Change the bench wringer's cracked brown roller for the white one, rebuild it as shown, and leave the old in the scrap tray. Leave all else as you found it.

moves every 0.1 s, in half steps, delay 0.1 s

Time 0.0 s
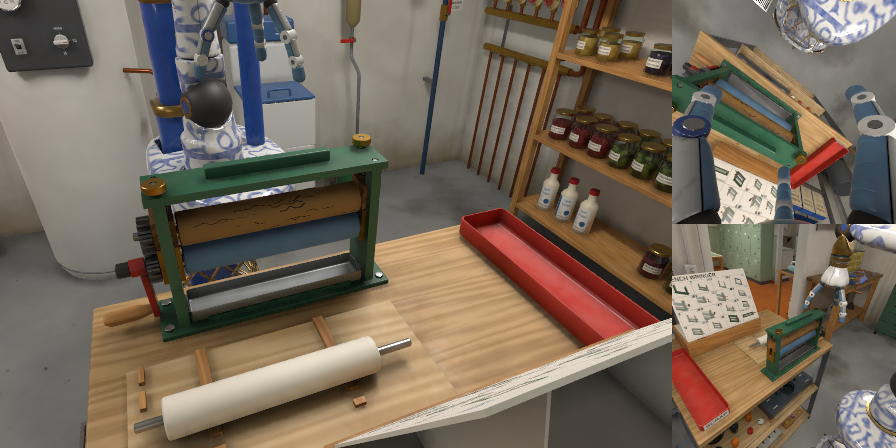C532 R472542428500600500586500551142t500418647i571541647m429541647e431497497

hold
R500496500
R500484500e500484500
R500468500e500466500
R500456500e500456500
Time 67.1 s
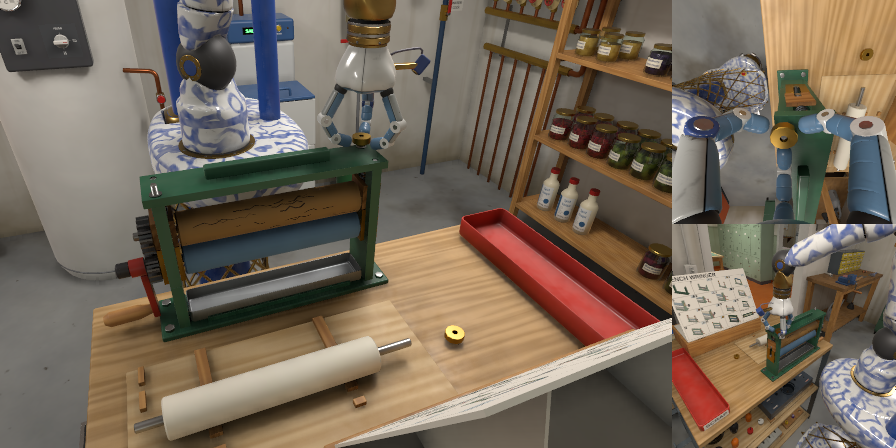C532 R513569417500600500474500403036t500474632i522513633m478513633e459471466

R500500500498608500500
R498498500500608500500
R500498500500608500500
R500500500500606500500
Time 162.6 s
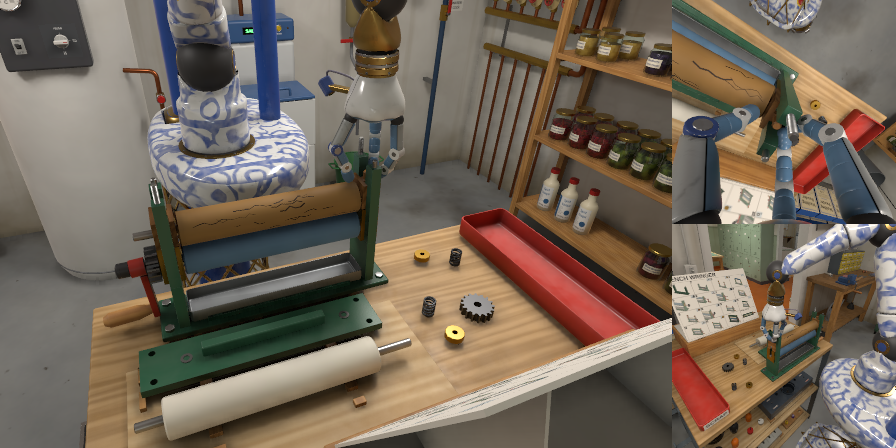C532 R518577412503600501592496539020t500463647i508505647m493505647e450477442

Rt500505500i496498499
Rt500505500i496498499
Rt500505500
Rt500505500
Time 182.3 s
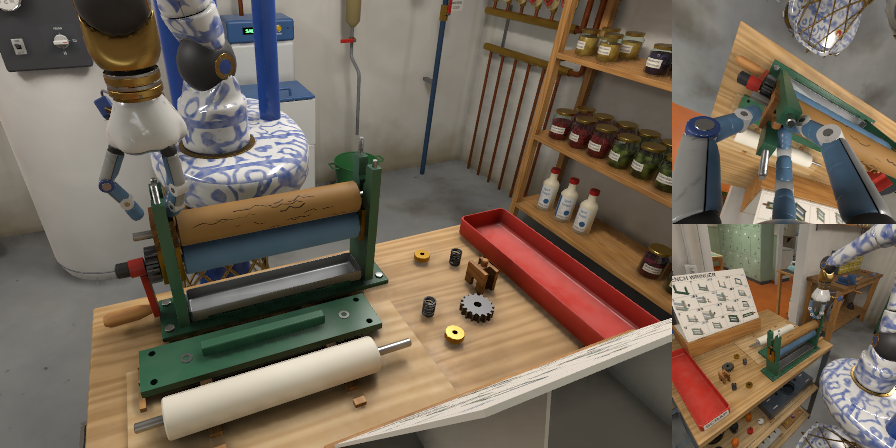C532 R447577381504600502592496539019t500463647i507504646m492505647e427474449

Rt500505500m504498499
Rt500505500
Rt500505500
Rt500505500
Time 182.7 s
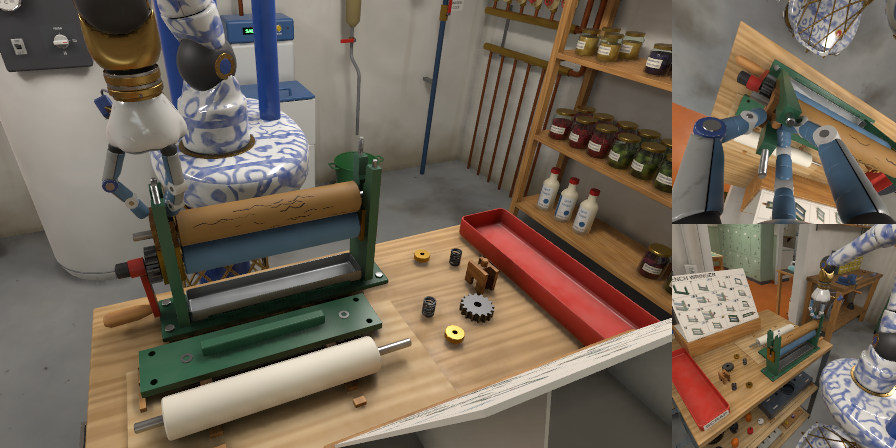C532 R447577381504600502592496539014t500470647i506503647m493504648e427474449

Rt500505500
Rt500505500
Rt500505500
Rt500501500m504498498
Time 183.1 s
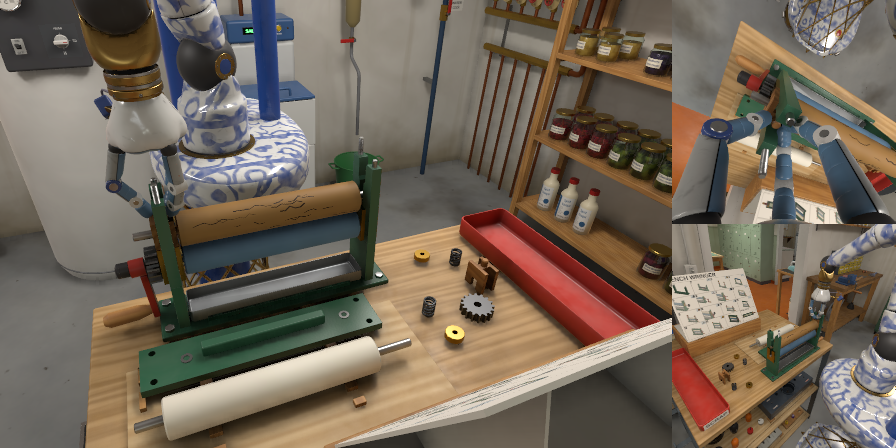C532 R447577381504600501592496539010t500476647i506503647m493504648e427474449

Rt500506497i491495494m511494493
Rt500507497i490494494m512493493
Rt500508497i489494494m512493493
Rt500508497i488494493m513492492
Rt500509496i487494492m514492491
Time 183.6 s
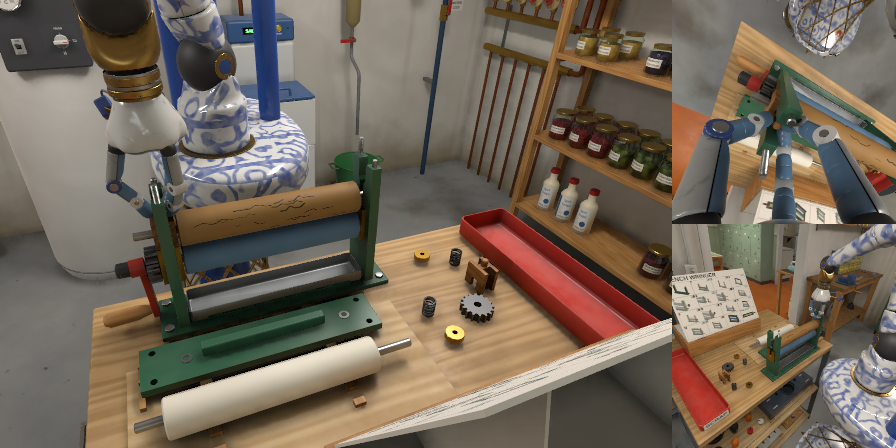C532 R447577381504600501592496539007t500477646i505502646m494503647e427474449

Rt500509496i486493491m515492490
Ri485493491m516491490
Rt500510496i484492490m517491489
Ri483492489m518490488
Rt500511495i482491488m519490487
R498496500t500512495i481491487m520489486
R498486500t500513494i480490486m521489485
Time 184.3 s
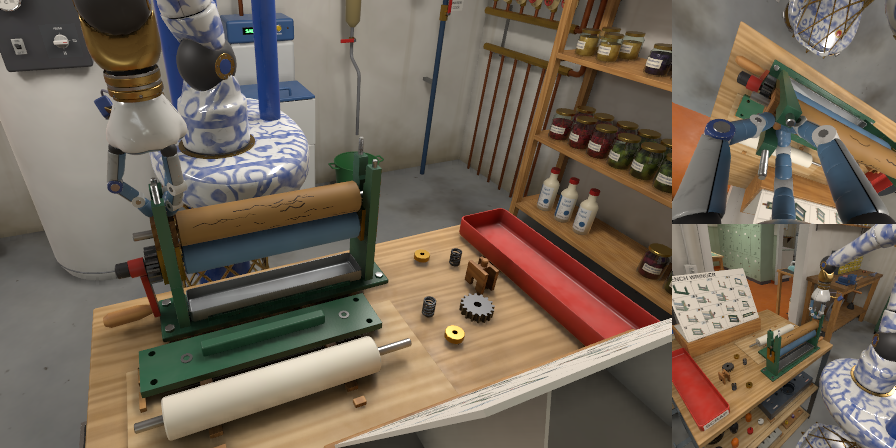C532 R447577381504600502592496539005t500479645i505501646m495502647e427474449

R498468500t500513494i479490485m522488484
R498454500t500514493i478489484m523488483
R499446498t500515493i477489483m524487482
R500446498t500516493i477488483m523488482
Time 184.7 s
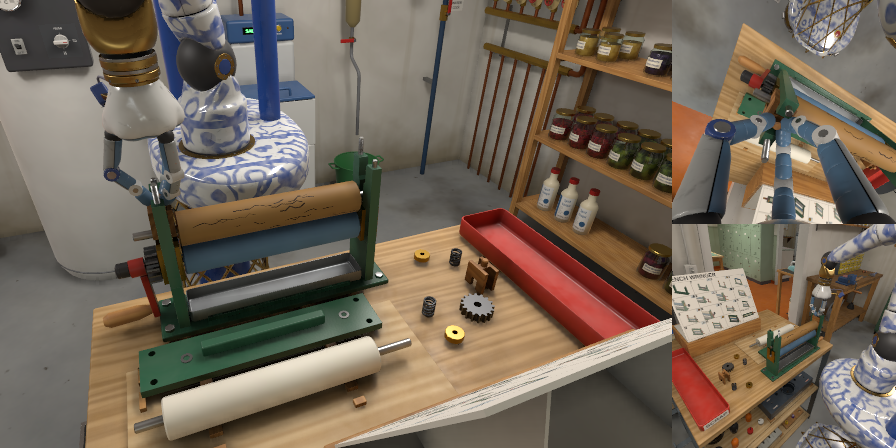C532 R446571381503600502592496539003t500480645i504501646m496501646e429473452

R500446500t500517492i476488481m524487481
R500442500i475487480m525487479
R504428501t500518491i474487479m526486479
R516420504t500519490i473487478m527486477
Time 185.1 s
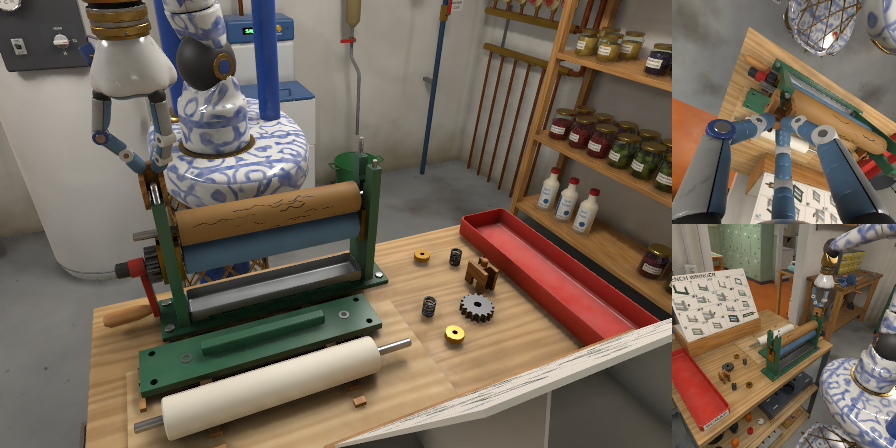C532 R446559381503600501592496539004t500480645i505500646m495501646e432471457

R549442510500500498500t500520490i472487477m528486476
R586472517t500521489i471486476m529485475
R604490522i470486475m530485474
R606498522t500522488i470485474m531484473
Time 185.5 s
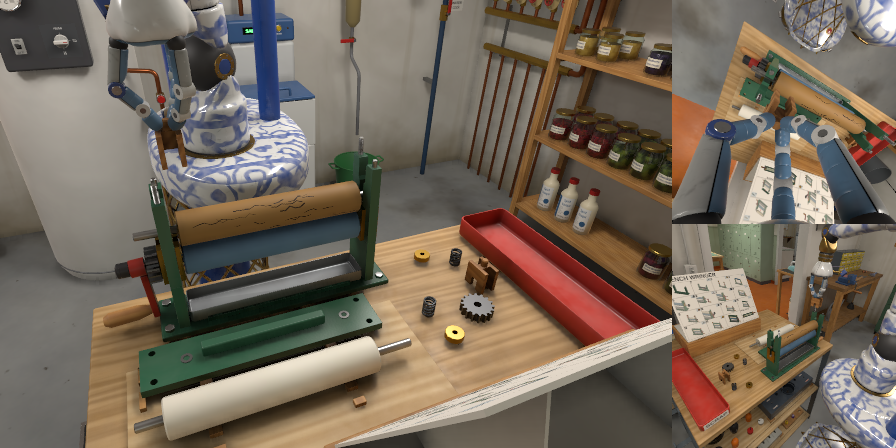C532 R457547384504600501592496539004t500480645i505500646m495501646e436470461

R606500522t500523487i469485472m531484471e501504480
R606500520i468484471m532484470e499506471
R604500520501500496500t500524486i467484470m533483469
R606500522i467484469m533483468
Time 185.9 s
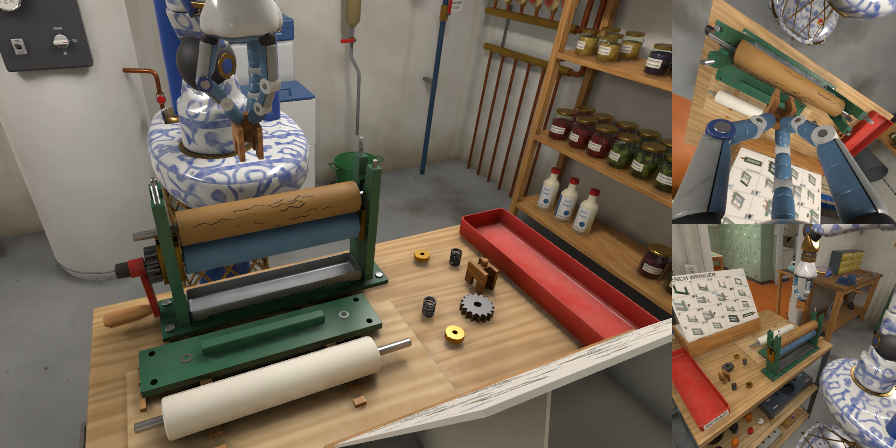C532 R483547389504600502592496539003t500480645i505500646m495501646e438471456

R606500522t500525486i466483468m534482467
R606502520t500526485i465483467m535482466
R606500520t500526484i465482465m535482464
R606500522t500527484i464482464m536481463
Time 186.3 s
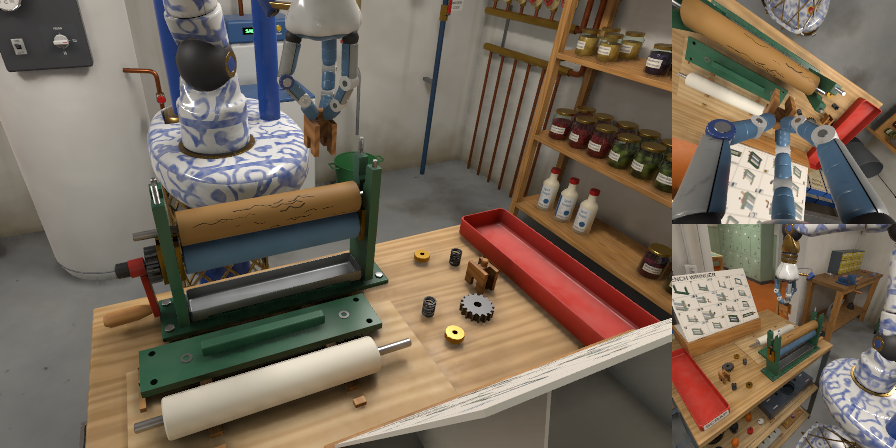C532 R503547394504600502592495539003t500480645i505500646m495501646e441474448

R606500522501500496500t500528483i464482463m536481462
R606500522i463481462m537480461
R606504522t500529482i462481461m538480460
R604512522t500529481i462481459m538480458
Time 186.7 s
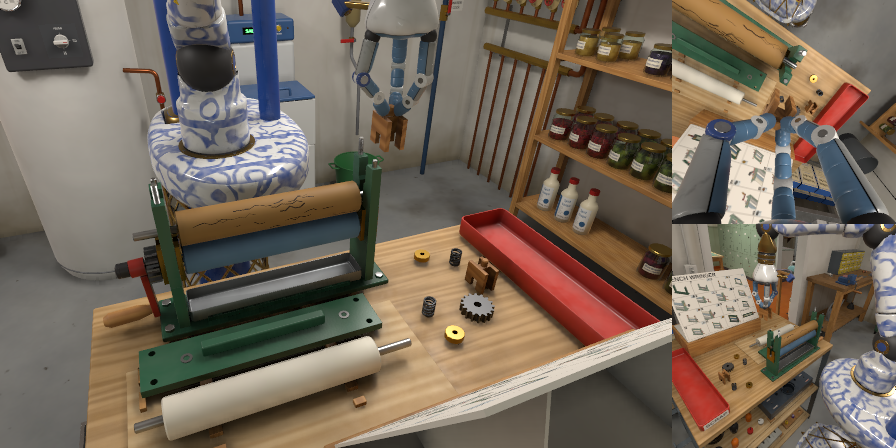C532 R529547400505600503592494538003t500481645i505500646m496501646e456482435

R596534520t500530481i461480458m539479457
R581558516499500496500t500530480i461480457m539479456
R551582511t500531480i461480456m540479455
R524598504t500532479i460479454m540479453
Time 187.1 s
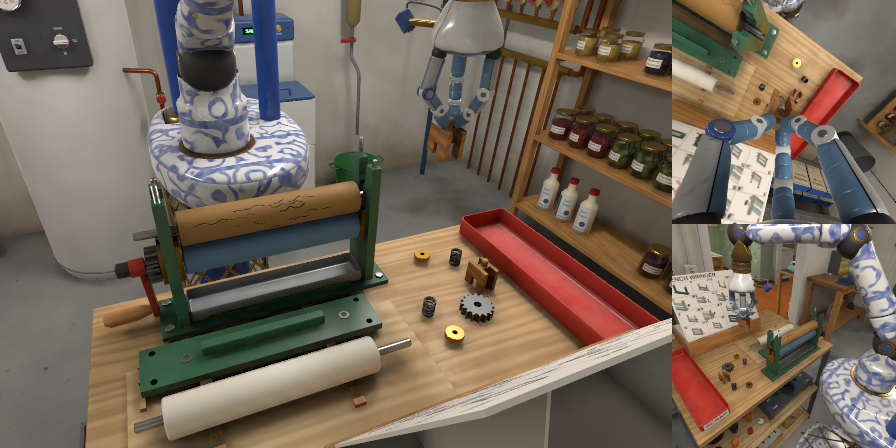C532 R548556405506600504592493538003t500481645i505500646m496501646e468490429

R506606500m540478453e505524472
R500608498
R497608497
R496608499
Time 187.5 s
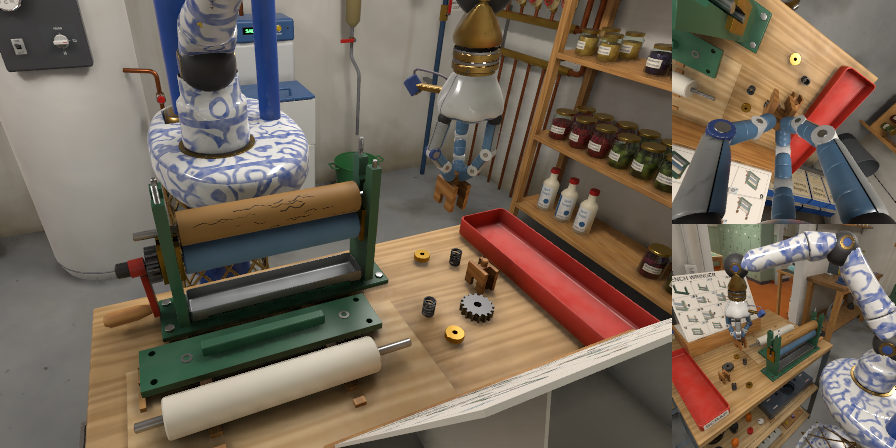C532 R551576405507600503592493538003t500481645i505500646m496501646e470494425

R496608499
R496608499
R498602500
R498590500
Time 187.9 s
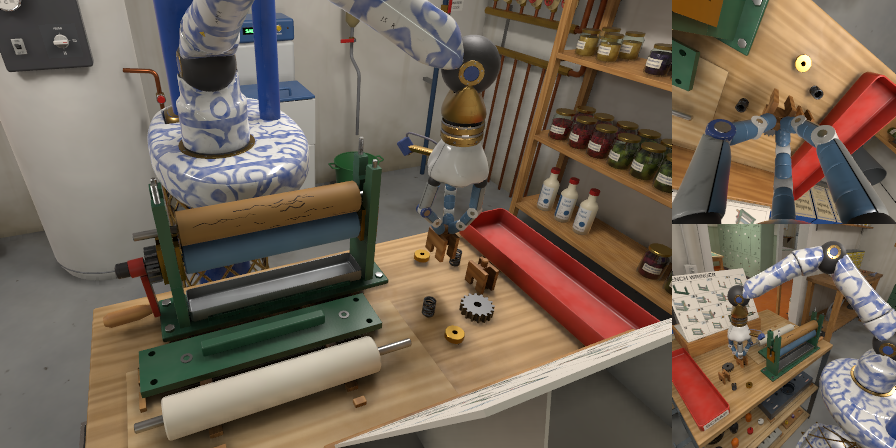C532 R550600405507600503592492538003t500481645i505500646m496501646e475502420

R497562497
R496532499
R498514500
R500508500t500527483i463481462m537480461
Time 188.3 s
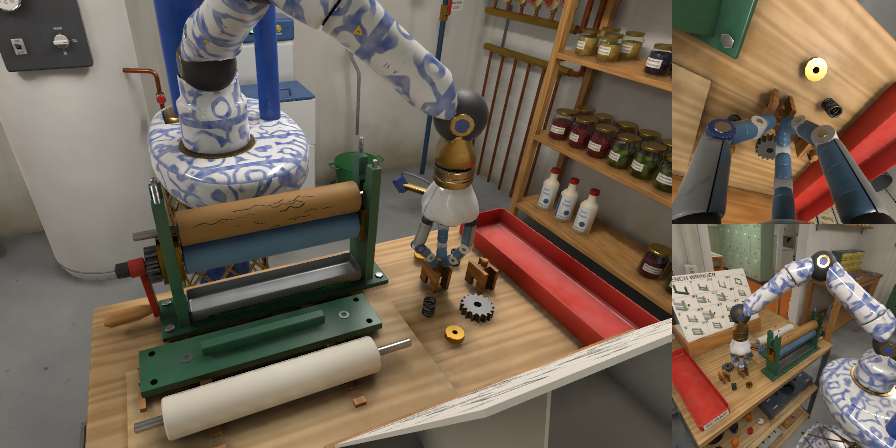C532 R550615405507600503592492538003t500481645i505500646m496501646e478508417

Rt500524486i466483468m534482467
Rt500527484i463482463m536481462
Rt500531480i461480456m539479456
Rt500532479i460479454m540478453
Rt500515491i471486474m529485473
Rt500477502i503505501m496504501
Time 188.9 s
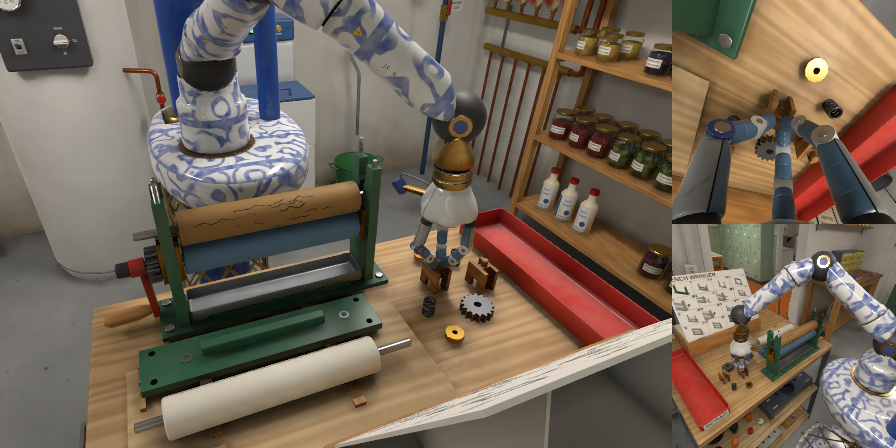C532 R550615405507600503592492538003t500481645i505500646m496501646e479508417

Rt500465505
Rt500465503i503506501m495506501
Rt500465498i503505501
Ri505506502m496504501
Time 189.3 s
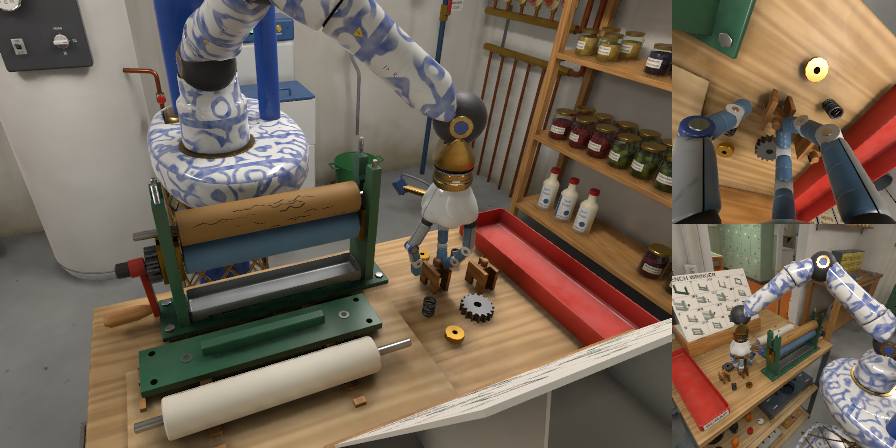C532 R550615405507600503592492538033t500441648i507503645m493504645e479508417

Rt500493499i506508504m494505503
Rt500503500i507508504m493505504
Rt500505501i508506505m492503505
Ri509502505m492500505
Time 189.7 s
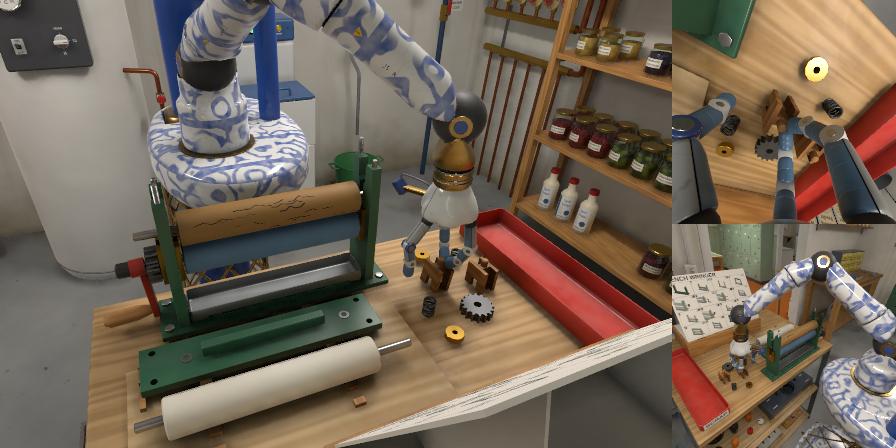C532 R550615405508600503592492538043t500435646i508509647m492508647e479508417

Ri509497505m492497505
hold
hold
R500504502i501499498m499502498
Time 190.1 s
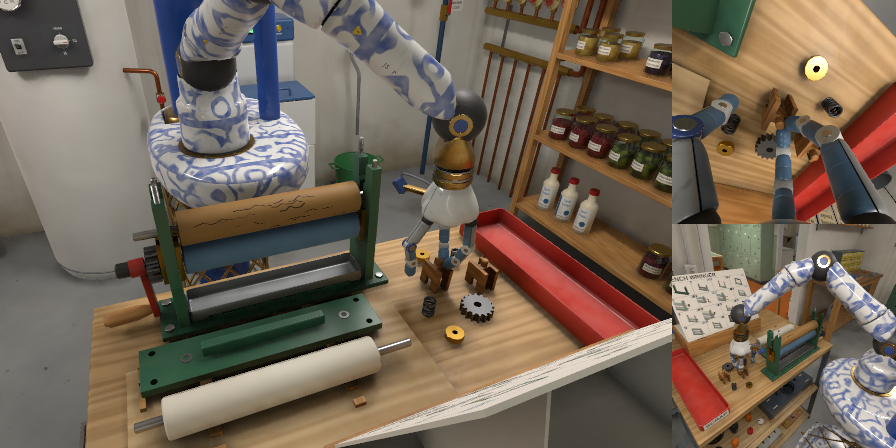C532 R550614405508600503592492538038t500436647i508505648m492503648e478508417

R500496502i503501497m497506498
R500474502i505503498m496509499
R500448500t500499500i501501499m499503499
R500424500500498498500t500498500i499500501m501498500
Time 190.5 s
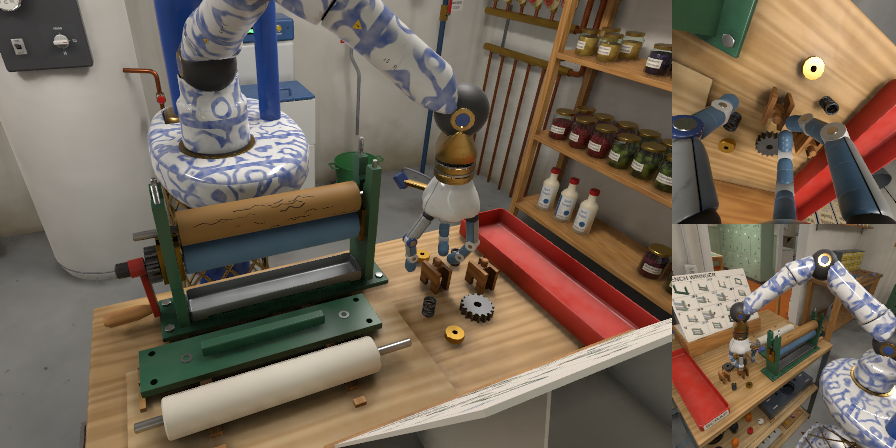C532 R550611405507600503592492538044t500436647i511506645m489509646e478507418

R500408500t500498500e472464514
R500398500t500498500i498499501m502497501e473464516
R500396500501504502500e480466522
R500396500501518502500t500499500m501499500
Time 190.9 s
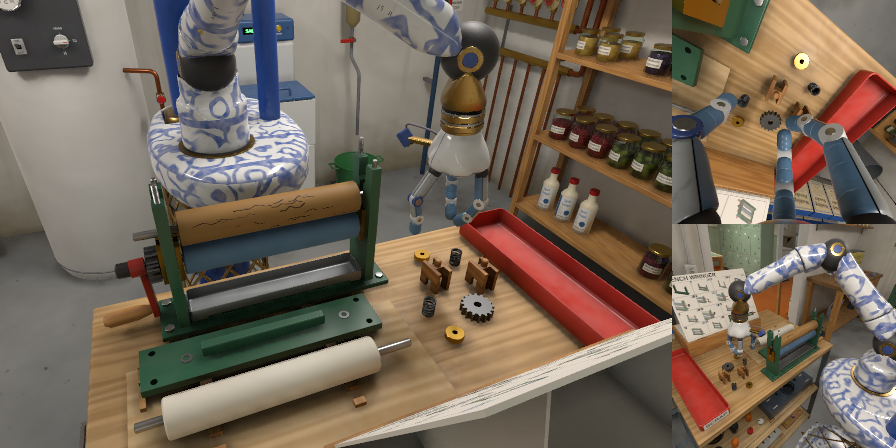C532 R550590405508600503592491539042t500434647i509505647m491506647e472499421

R500396500501532502500
R494396499503542503500
R482402498503550505500
R453422490503554505500
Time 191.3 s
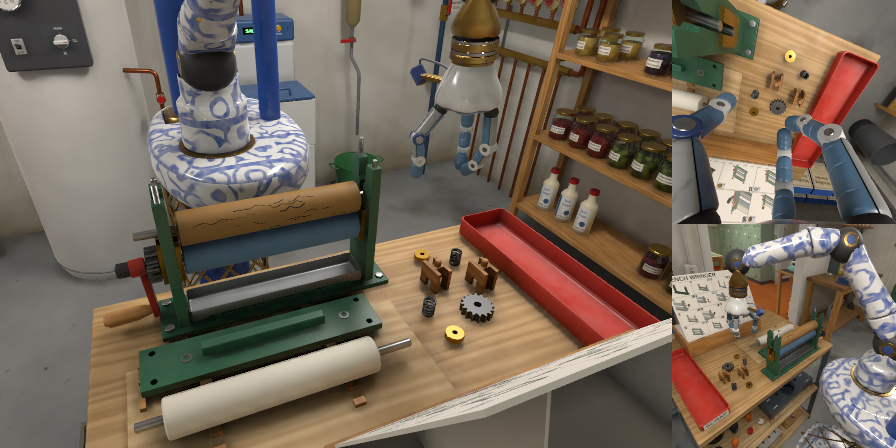C532 R548565405507600502599493509041t500433647i509505647m492505646e469489430

R426446484503556505500
R406472481503552505500
R398492479503548505500
R396498478501546504500
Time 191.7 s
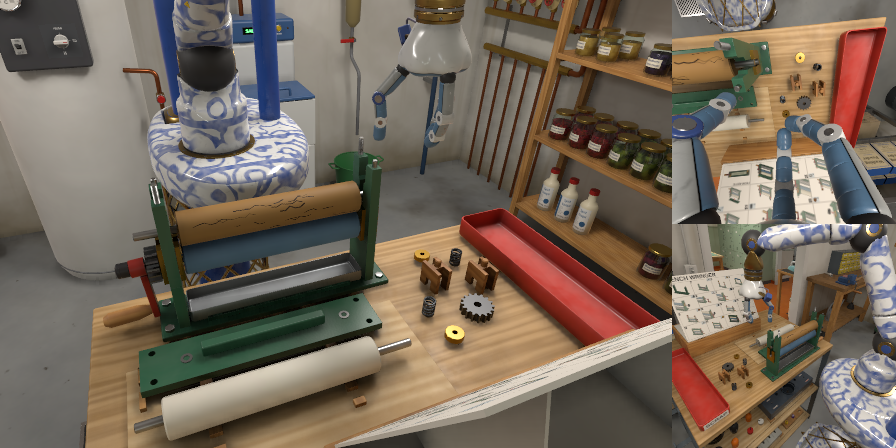C532 R530558401505600502595496470041t500433647i509505647m492505646e457480439

R396500478501546504500
R396500478501544504500
R396500478501544504500
R396500480501544504500
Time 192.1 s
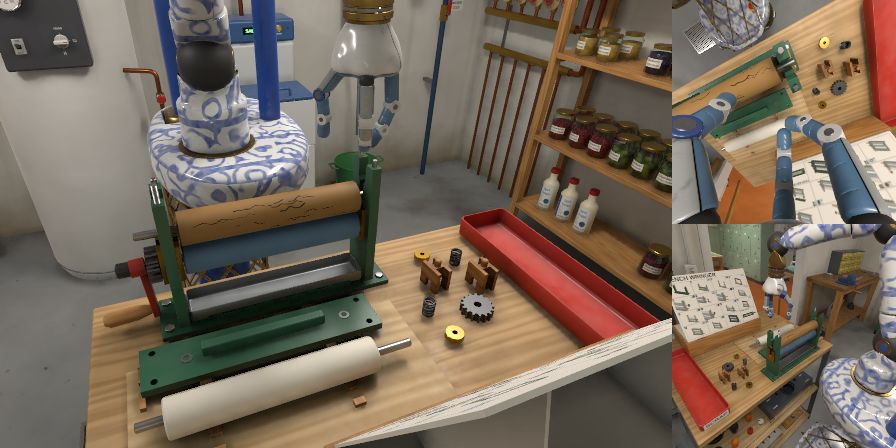C532 R507558395503600501580498440041t500433647i509505647m492505646e448474449

R398500481501546502500
R400504479501546502500
R408514481501546504500
R439542487500544506500
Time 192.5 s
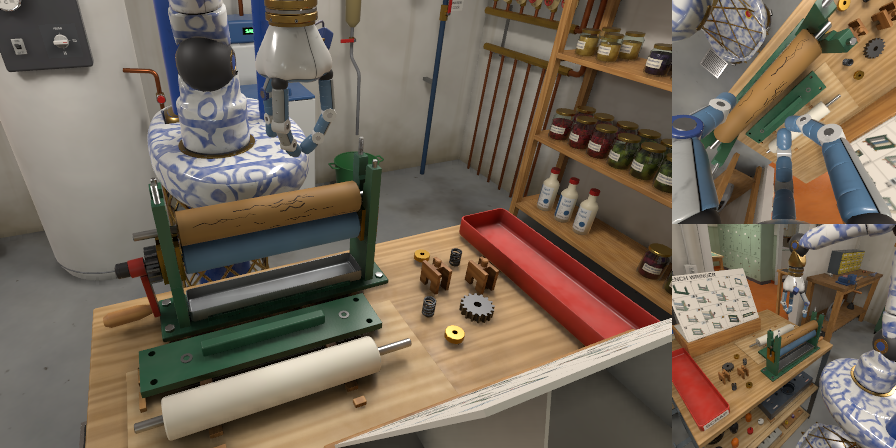C532 R486560391502600501555499416041t500433647i509505647m492505646e444471456

R473566493499538504500
R492556498500522502500
R500530502
R500512502
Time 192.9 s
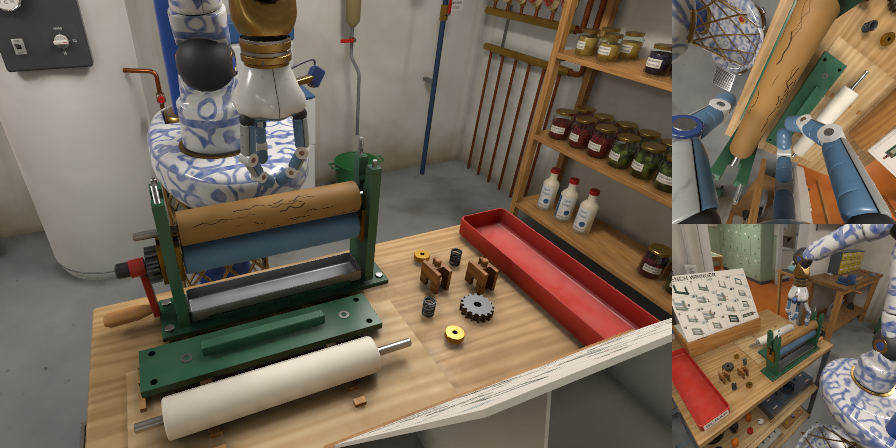C532 R482570390500600501538501408041t500433647i509505647m492505646e444472453

R500504500
hold
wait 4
R500510498e494504490
R501526496e494506482
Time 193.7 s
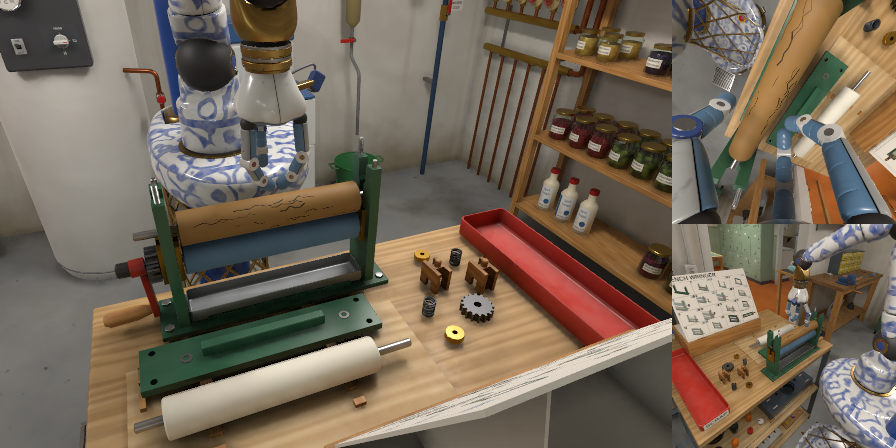C532 R482571390500600500539500408041t500433647i509505647m492505646e443473451

R501544494e498510473
R503558495e503512464
R502562499e503514464
R500554500498498500500
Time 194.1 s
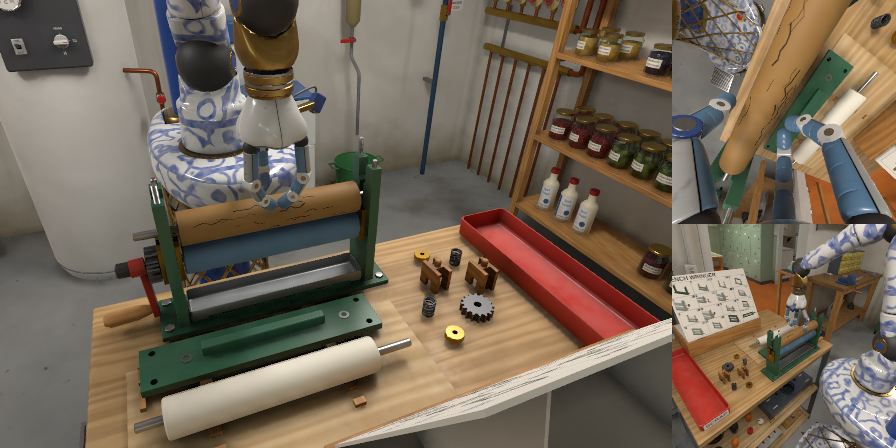C532 R483582389500600501539501408041t500433647i509505647m492505646e444475444

R498538500
R500522500
R500510500
hold
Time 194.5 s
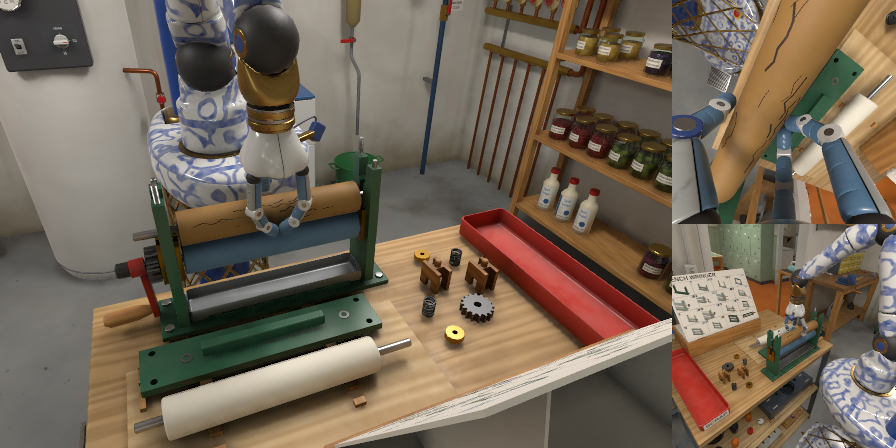C532 R483589389500600500539500408041t500433647i509505647m492505646e444477441

hold
hold
R500500502t500512500i495497500m504497500
R499500504
R497500505t500511500m504497500
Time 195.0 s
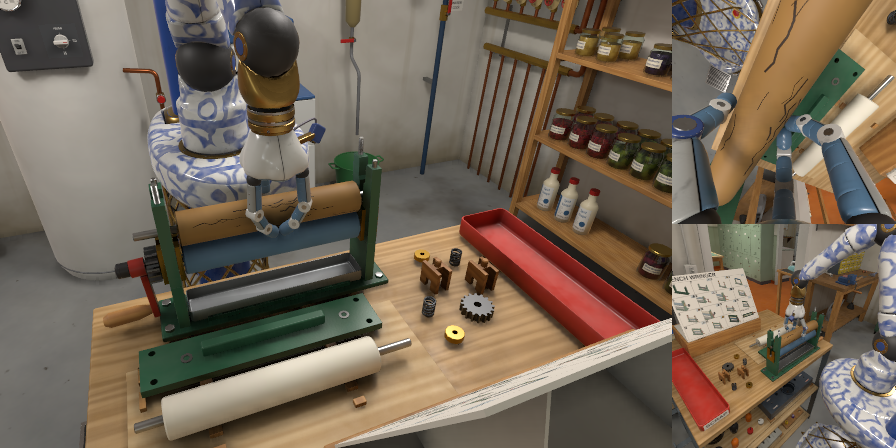C532 R483589389500600500539500408039t500436647i508504647m492505647e444477441

R497500503t500511500i489494492m511494493
R499500504t500526497i473485476m526485477
R499500504t500540490i462479457m537479458
Rt500543488i461478454m538479455
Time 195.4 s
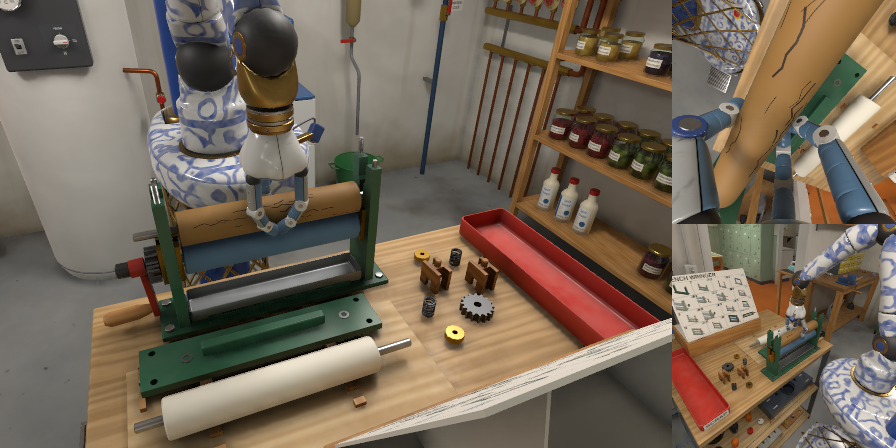C532 R482590390500600500539500408028t500445647i505502646m495502646e444476442

Rt500544487i460477454m540478455
Rt500542487
hold
Ri460476453m540476454
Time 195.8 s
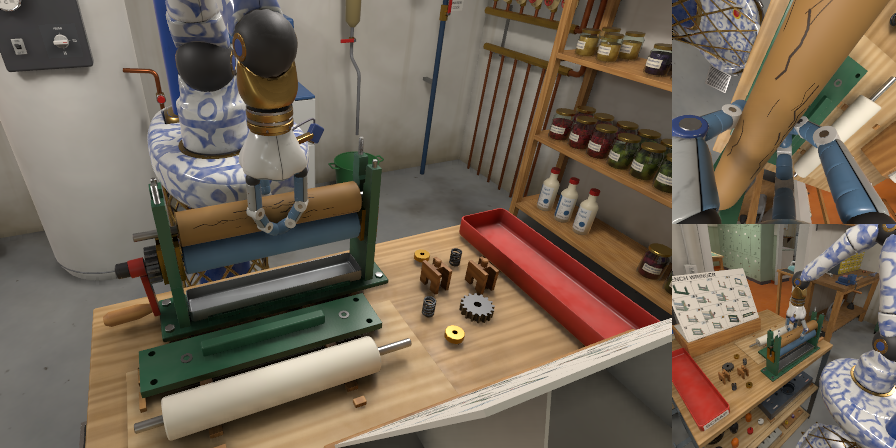C532 R482590390500600500539500408025t500449646i505503646m495504646e444476442

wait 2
R500494500
R500490500
R500478500
R500460500
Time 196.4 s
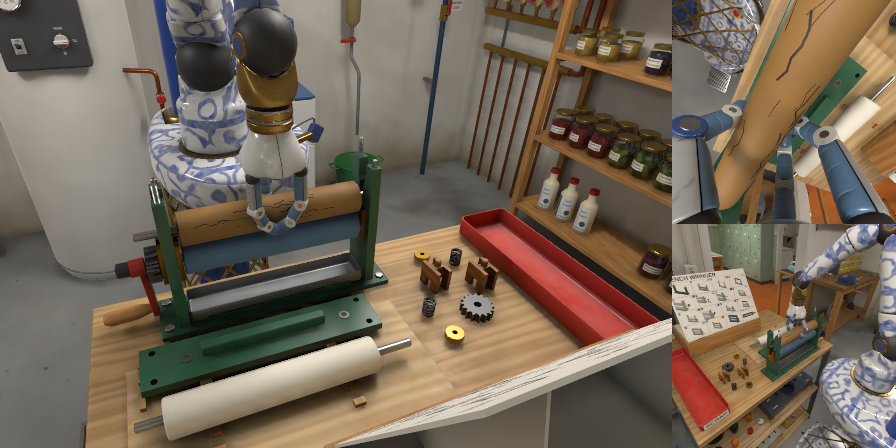C532 R482589390500600500539499408025t500450646i505504646m495504646e444476443

R500438500
R500414500m540476453
R500406500
R500410500t500540488
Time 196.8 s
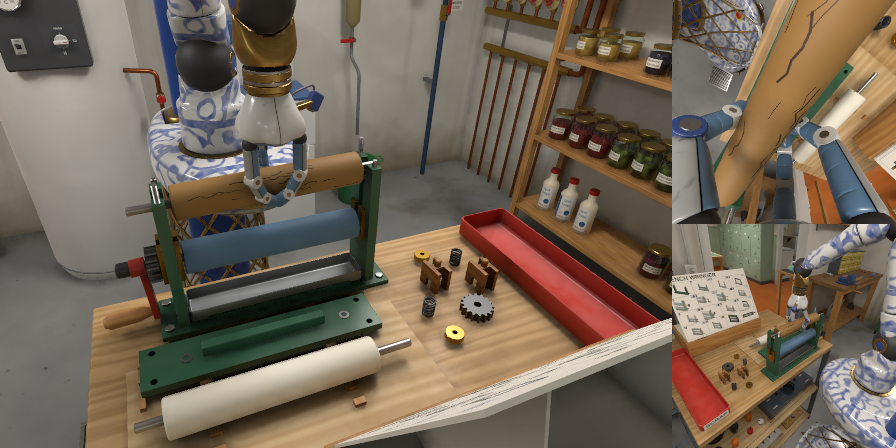C532 R482575390501600499539499408025t500450645i505504646m495504646e443473449

R500418500
R500426500
R500444502
R500464502
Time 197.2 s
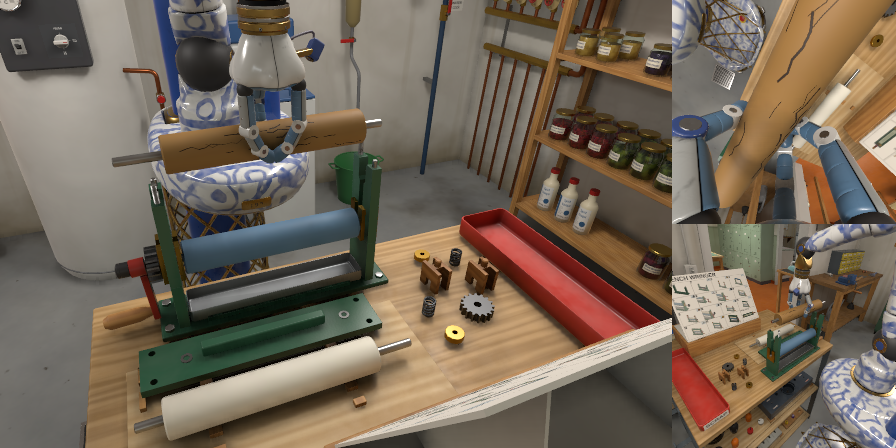C532 R482559390501600499539499408025t500450645i505504646m495504646e443471457

R500480500
hold
hold
hold
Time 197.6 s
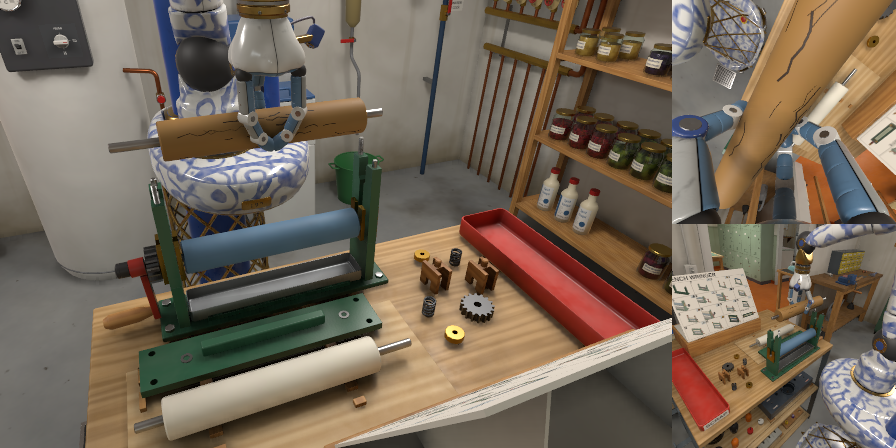C532 R482557390500600499539499408025t500450645i505504646m495504646e443471459

hold
B500503500
B500510500
B500521500
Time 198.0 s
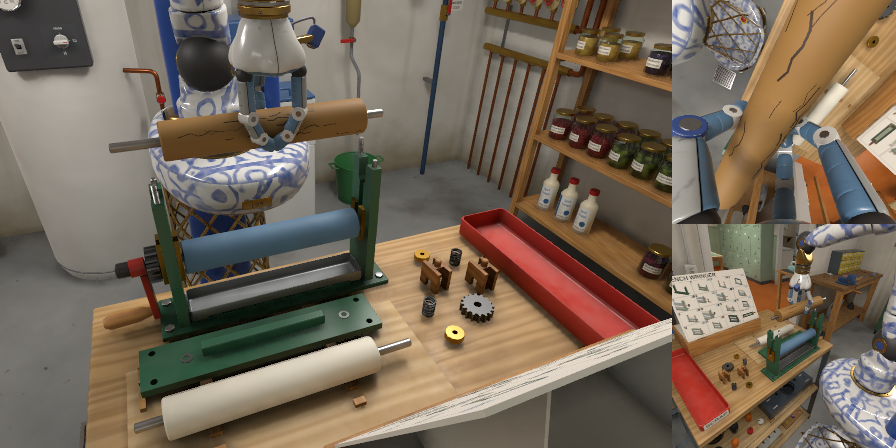C532 R483557390501600499539499408025t500450645i505504646m495504646e444471459

B500531500
R503496503 B500538500
B500542500
B500543500
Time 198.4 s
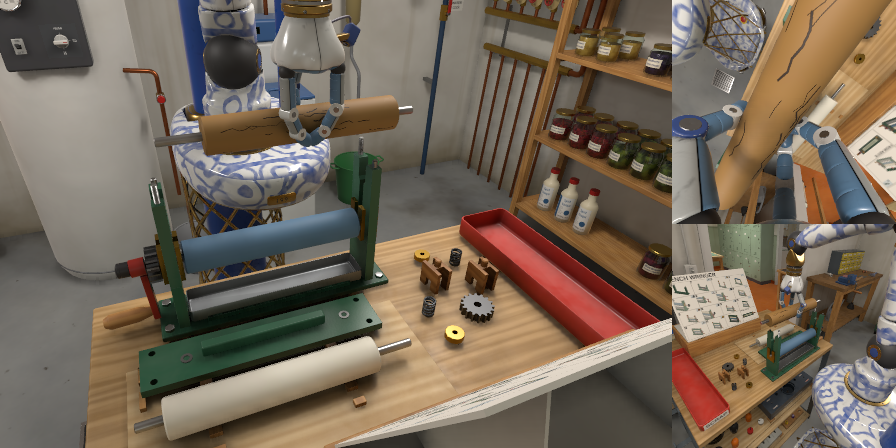C532 R496557396500600499539499408025t500450645i505504646m495504646e455471464

B500541500
B500535500
R498494500502500500500 B500527500
B500516500
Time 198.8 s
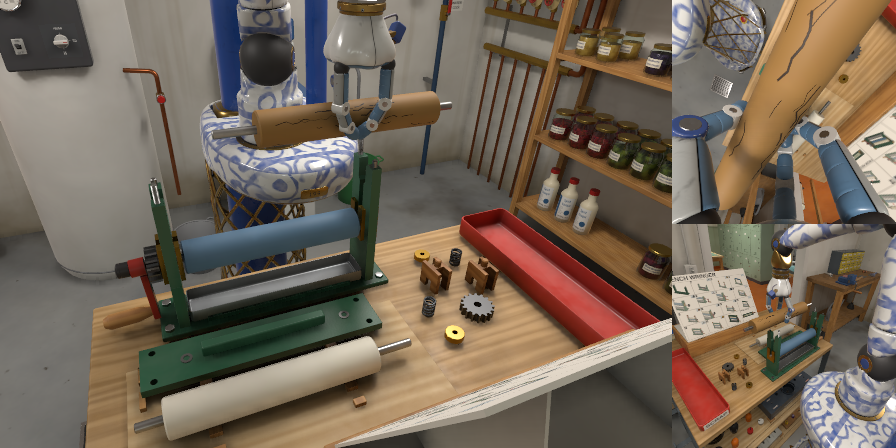C532 R513557403500600500539499408025t500450645i505504646m495504646e473471471

hold
R496494501502500500500
R496494501
hold
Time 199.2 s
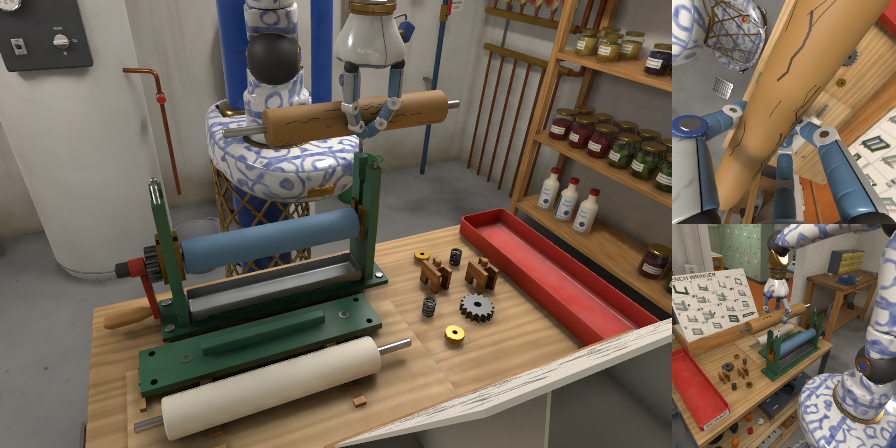C532 R513557404500600500539500408025t500450645i505504646m495504646e475471472

hold
hold
hold
hold
